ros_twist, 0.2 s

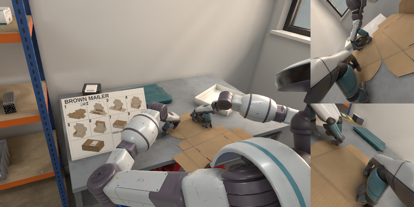R 799 -189 -2, 0 1 -100, 93 38 0, 18, tips 24 31 130, 26 84 132, 9 54 90. L 780 29 12, 17 -5 -98, -41 90 -12, 24, tips 24 -27 133, 25 -90 135, 9 -54 93. Base. Camera -126 542 800, 79 -35 -51, -38 -92 6

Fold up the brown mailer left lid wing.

right_twist: {linear: {x: 0.001, y: 0.005, z: -0.007}, angular: {x: 0.00, y: 0.00, z: 0.00}}
right_gripper: {position: 0.023}
right_thumb: {thumb_x: 0.000, thumb_y: 0.000, thumb_z: 0.000}
right_index: {index_x: 0.000, index_y: 0.000, index_z: 0.000}
right_middle: {middle_x: 0.000, middle_y: 0.000, middle_z: 0.000}
left_twist: {linear: {x: 0.000, y: 0.000, z: -0.017}, angular: {x: 0.00, y: 0.00, z: 0.00}}
left_gripper: {position: 0.025}
left_thumb: {thumb_x: 0.000, thumb_y: 0.000, thumb_z: 0.000}
left_index: {index_x: 0.000, index_y: 0.000, index_z: 0.000}
left_middle: {middle_x: 0.000, middle_y: 0.000, middle_z: 0.000}
cmd_vel: {linear: {x: 0.000, y: 0.000}, angular: {z: 0.00}}
